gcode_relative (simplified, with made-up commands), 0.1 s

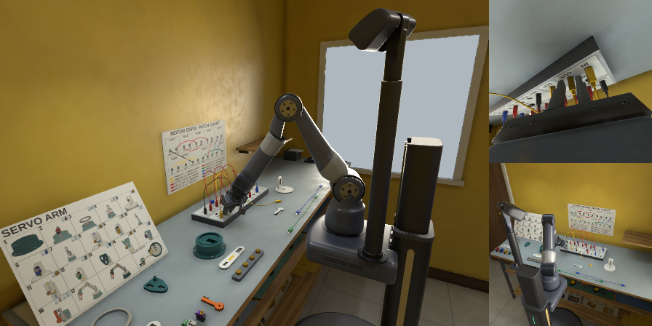R 554 79 53, 57 -23 -79, 38 92 0, 22. Base. Camera -106 1036 606, 49 -83 -27, -87 -50 -3

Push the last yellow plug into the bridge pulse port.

G91 G1 X-5.0 Y0.7 Z5.5 A0.4 B1.4 C1.1 S30.1
